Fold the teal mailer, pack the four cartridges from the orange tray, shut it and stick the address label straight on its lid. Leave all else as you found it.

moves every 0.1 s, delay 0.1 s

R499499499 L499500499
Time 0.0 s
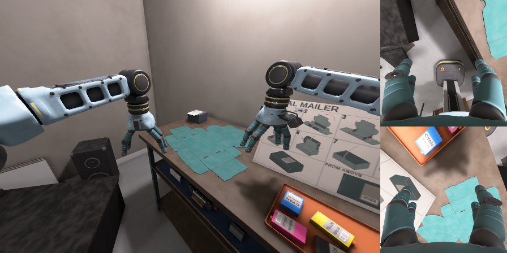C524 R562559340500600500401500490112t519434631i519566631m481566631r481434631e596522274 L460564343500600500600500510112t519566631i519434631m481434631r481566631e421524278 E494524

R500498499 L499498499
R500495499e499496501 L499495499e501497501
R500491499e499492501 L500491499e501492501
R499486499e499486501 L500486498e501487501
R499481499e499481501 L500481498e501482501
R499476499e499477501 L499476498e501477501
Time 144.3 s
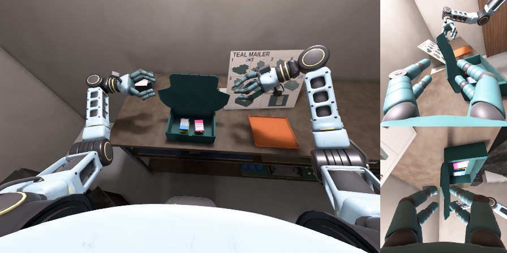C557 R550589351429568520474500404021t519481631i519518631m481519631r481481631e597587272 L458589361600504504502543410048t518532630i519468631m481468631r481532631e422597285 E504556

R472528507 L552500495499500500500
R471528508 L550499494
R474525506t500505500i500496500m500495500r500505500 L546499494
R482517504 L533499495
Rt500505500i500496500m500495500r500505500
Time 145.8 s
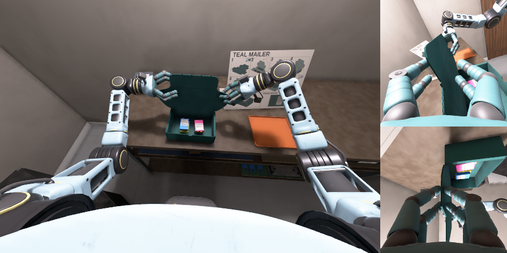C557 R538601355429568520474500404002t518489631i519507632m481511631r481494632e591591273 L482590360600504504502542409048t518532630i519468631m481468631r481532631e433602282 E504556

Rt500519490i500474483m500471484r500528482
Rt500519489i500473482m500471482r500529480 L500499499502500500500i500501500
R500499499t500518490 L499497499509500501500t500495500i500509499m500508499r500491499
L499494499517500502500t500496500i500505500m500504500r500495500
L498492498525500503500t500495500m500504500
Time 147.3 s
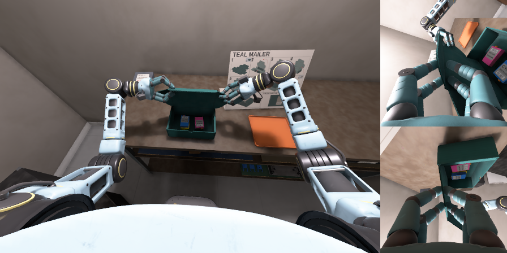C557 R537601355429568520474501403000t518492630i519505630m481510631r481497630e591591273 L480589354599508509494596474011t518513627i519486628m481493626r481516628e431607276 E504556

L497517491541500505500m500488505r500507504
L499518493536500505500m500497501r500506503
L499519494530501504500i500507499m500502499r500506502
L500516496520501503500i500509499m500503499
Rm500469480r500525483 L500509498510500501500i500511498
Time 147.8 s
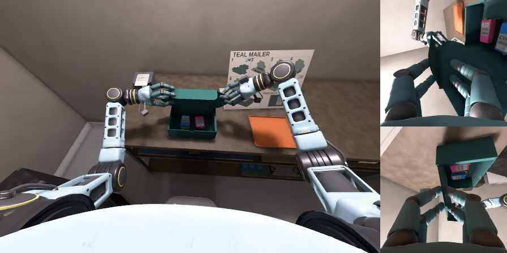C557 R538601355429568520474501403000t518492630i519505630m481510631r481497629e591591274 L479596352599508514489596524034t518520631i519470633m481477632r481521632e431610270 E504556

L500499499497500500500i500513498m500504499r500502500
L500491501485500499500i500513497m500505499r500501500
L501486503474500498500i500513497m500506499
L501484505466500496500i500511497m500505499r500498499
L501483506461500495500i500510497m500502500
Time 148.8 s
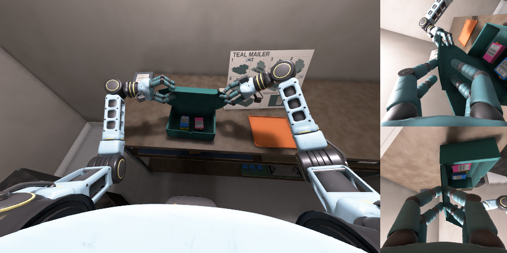C557 R538601355429568520474500404000t518492629i519505630m481509630r481496630e591591274 L480589355599508509495595468021t518521631i519484630m481479631r481522631e430606277 E504556

L469497504489500499500i500497500
L462498503497500502500i500495501
L466497498508499512500i500495502
L474495493518499524500t500499499i500498501m500502499
L484494487526497534500t500499500i500498501m500501500e477497494
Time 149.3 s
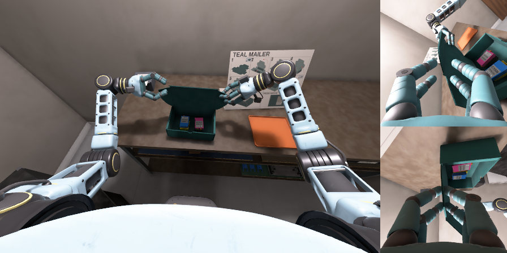C557 R538601355429568520474500404000t518492629i519505630m481508630r481496630e591591273 L469588357599510507494588452026t518522631i519480630m481478631r481522631e425603280 E504556

L491494483530496538500
L496496483533495539500t500497500i500505499m500505499r500495499
L498497484534494538500t501500500i500499500m500500501r500501500
L499500486536494537500i500500501m500499500r500499500
L499501488537495535500t501500500i500499500m500499500
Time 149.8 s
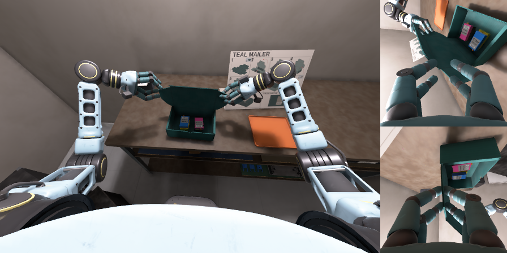C557 R538601355429568520474500404000t518492629i519505630m481508630r481496630e591591274 L465587352583550525452587486023t518520631i519481630m481481631r481520630e416603275 E504556

L498503492539497533500r500500501
Rt501516492m500469478r500527482 L497505495541501530500t499500500i500501500m500501500
L496506499542508526500t499497499i500506499m500506499r500495499
L493506503541516522500t499500500i500499500m500499500r500499500e483504468
L491505507537526518500t500496500i500505499m500505499r500494499e482497479
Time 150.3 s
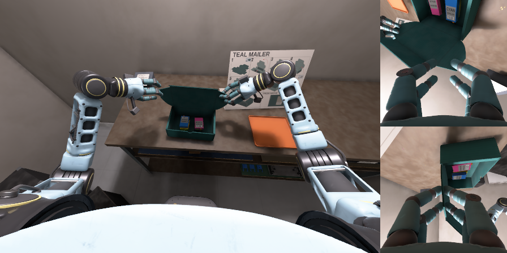C557 R538601355429568519474500404000t519492630i519505630m481508630r481496630e591591274 L463589351557558558420556523023t518520631i519481631m481481631r481520631e408605264 E504556

L488504510531535516500t500501501i500499501m500499501r500501501e482490495
L487501513523541515500t500498499i500505499m500505499r500496499e482481515
L486499514517545515500t500501501i500498501m500498501r500502501e487474533
L486496515512547516500t500501500e493467548
L486495515509548518500e501461558
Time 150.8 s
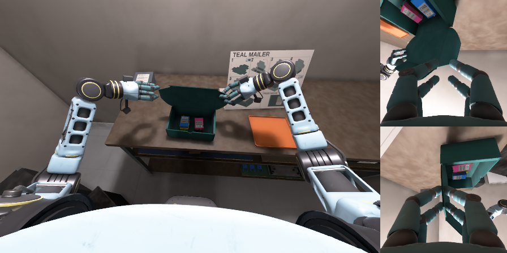C557 R538601355429568520474500404000t519492630i519505630m481508630r481496630e591591274 L460591355571550550435520573018t518518631i519484630m481484630r481517631e401601263 E504556

L487494515507547520500e509455564
L488493514505544521500m500499500r500501500
L492494509504532516500
L495495505502519510500
hold
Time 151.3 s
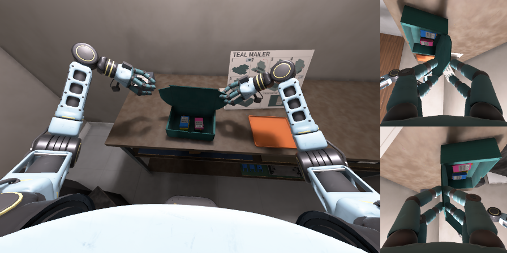C557 R538601355429568520474500404000t519492630i519505630m481508630r481496630e591591273 L455590360575565510486501599022t518520631i519481631m481481631r481519631e404585285 E504556

L499498499
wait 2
L500500499
hold
Rt500516492i500475484m500468478 L500501499
hold
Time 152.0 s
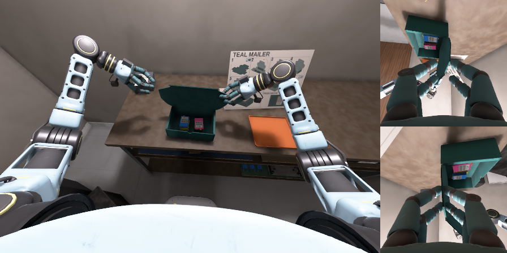C557 R538601355429568520474500404000t519492630i519505630m481508630r481496630e591591273 L455589360573568505493500600022t518520631i519481631m481481631r481519631e405582288 E504556

hold
hold
hold
L508506500502500500500
Rt500515493i500476485m500469478r500526483 L516513502504501500500
L525522505506502500500
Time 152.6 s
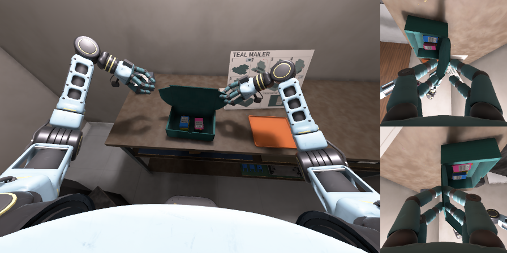C557 R538601355429568520474500404000t519492630i519505630m481508630r481496630e591591273 L456590361573568505493499600022t518520631i519481631m481481631r481519631e405583288 E504556

Rt500514493i500477486m500470479r500526484 L530528506507502499500
L531528506507502499500
L527524505506502499500t500495500i500505500m500505500r500494500
L519516503
Li500505500m500505500
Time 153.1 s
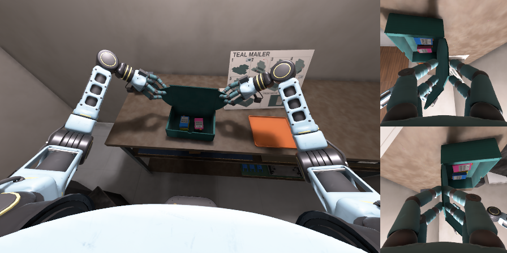C557 R538601355429568520474500404000t519492630i519505630m481508630r481495630e591591273 L466600363574567509496492600018t518517631i519483631m481483631r481517631e409588287 E504556

Lt500495500i500505500m500505500r500494500
Lt500495500i500505500m500505500r500494500
Li500505500m500505500r500494500
Lt501500500i500505500m500505500r500494500
Lt500501500i500505500m500505500r500495500
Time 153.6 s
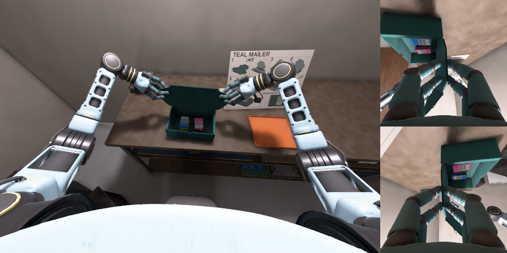C557 R538601354429568520474500404000t519492630i519505630m481508630r481495630e591591273 L468602364574566509496490599005t518511631i519490631m481490631r481509631e411588287 E504556

Li500505500m500505500r500499500
Lt500493497i500509495m500510495r500489494
Lt500486494i500518489m500520489r500479488
Lt500481490i500525483m500527482r500471481
R500499498501501499500 Lt500483491r500472482
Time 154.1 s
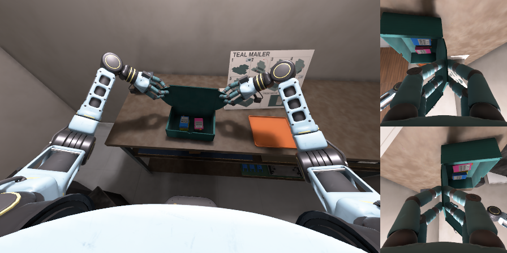C557 R538601355429568520474500404000t519492630i519505630m481508630r481495630e591591273 L468602364574566509496490599000t519509630i519495630m481493631r481507631e411588287 E504556

R499500494505505499500 L499500496501500500500t500484492i500523485
R499501489510512499500 L499500493501498500500
R497502485511521500500t500514494i500478487r500526484 L500501489501487499500
R495502483508529501500 L501501485501474498500
R493502483505536503500 L503502482501463496500
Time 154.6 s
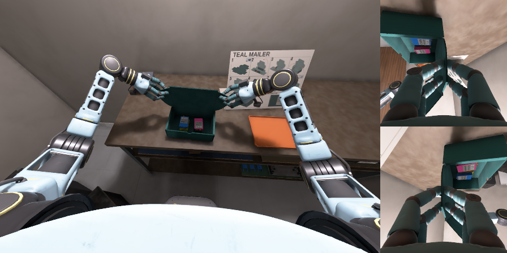C557 R537602352434566535461509409000t519492630i519505630m481508630r481495631e594595267 L468602362574566514490490599000t518509630i519496630m481493631r481506631e409590285 E504556

R491502484503539504500e497523465 L506502481501457495500
R489502486502540505500e487524471 L508501482500456494500
R487501488501540505500e477525479 L510501484500457494500e501524464
R486501490501540506500e469525486 L511501486500459494500e512524472
R485501492501540506500e461524491 L513500487500460494500e522526478
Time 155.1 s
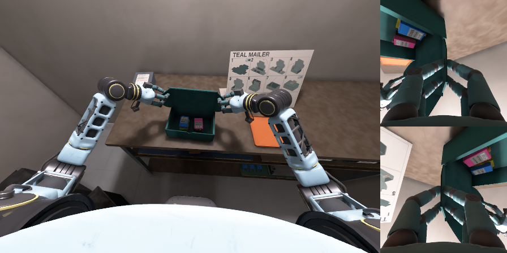C557 R535602348458562566421509440000t519492630i519505630m481507629r481495631e593604255 L469603357558562552439491579000t518509630i519496630m481494630r481506631e403599269 E504556

R484502492503540506500e455524494 L514501488501460493500e531527481
R483502493504541505500e449522495 L515501488503460493500e540527483
R483503493505540505500 L515502489504461493500e546527484
R484503493507538506500 L515502489505463493500
R485505491511532505500 L513504487509468492500
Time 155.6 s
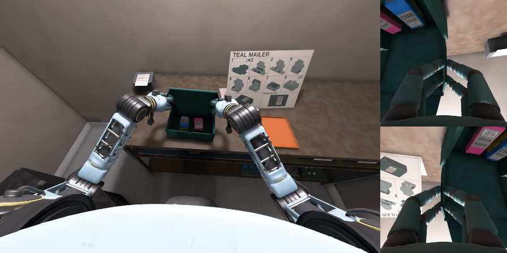C557 R530603346494557582401504490000t519492630i519505630m481507629r481494631e577613252 L473603354528557577407496536000t518509630i519496630m481494630r481507631e414610261 E504556

R487508488515526504500 L511507485514474492500
R489511485518520503500 L508510483518480492500
R490512484520515502500t500515493i500479488m500472481r500527483 L506511482520485493500
R493516483523509500500 L504515481522491494500
R495519482526504498500 L501518480525496495500
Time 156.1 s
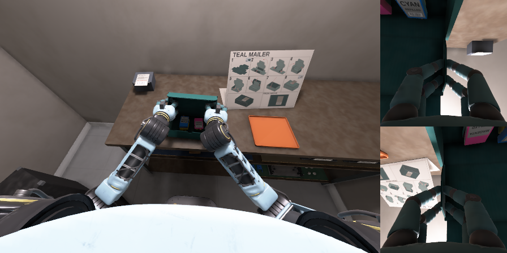C557 R527606341519540590402498522000t519492630i519505630m481507629r481494631e566617245 L475606349506539592400503505000t518509630i519496630m481494630r481507631e425616249 E504556

R496523481528500496500 L500521480528500497500
R497524481529498495500r500528482 L499523481529502498500
R497524483527497495500 L500524483527503498500
R497523486524497496500 L502523485523503499500
R497517491517497497500 L503517489516503499500
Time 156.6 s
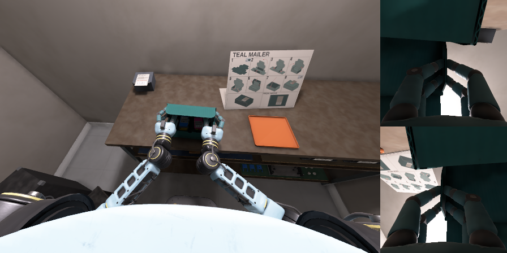C557 R526613335522505598403495522000t518492630i519505630m481507630r481495631e573617235 L474613343505504600400506505000t518509630i519496630m481493630r481506631e423616230 E504556

hold
hold
Lt500484492m500524485
hold
hold
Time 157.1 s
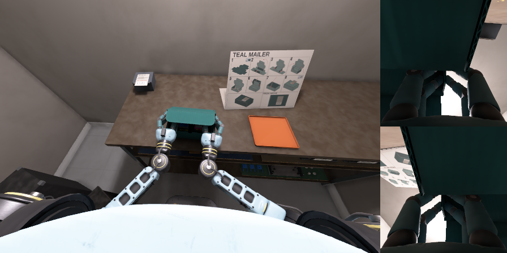C557 R525616334520493598402494519000t519492630i519505630m481507629r481494631e575616234 L475616341507493600400506508000t518509630i519496630m481494630r481507631e422615227 E504556

Rt500511495i500484491m500478487r500522487
Rt500504498i500494497m500492496r500508496
R499499499t500499500i500501500m500501500r500499500
Rt500497500i500503500m500503500r500497500
Rt500495500i500505500m500505500r500496500
Rt500491500i500511500m500511501r500490499
